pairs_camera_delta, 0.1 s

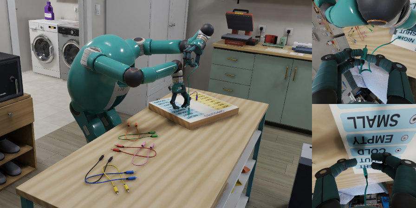R 139 25 1744, 13 98 12, 77 -18 61, 29, tips 0 -23 129, 12 22 131, -12 23 130. L 168 -207 1633, -47 82 -33, 55 56 62, 3, tips 0 12 130, 12 -10 132, -12 -5 130. Base. Camera 705, 6 -93 -35

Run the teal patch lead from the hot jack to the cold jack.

R: position x=+1 y=+0 z=-2 rotation rx=-1.9 ry=+0.2 rz=-0.7 grip=+1 thumb thumb_x=+0 thumb_y=+0 thumb_z=+0 index index_x=+0 index_y=+0 index_z=+0 middle middle_x=+0 middle_y=+0 middle_z=+0 | L: position x=+0 y=+0 z=+0 grip=-3 thumb thumb_x=+0 thumb_y=-5 thumb_z=-2 index index_x=+0 index_y=+9 index_z=-6 middle middle_x=+0 middle_y=+0 middle_z=+0 | base forward=+0 left=+0 turn_left=+0.0
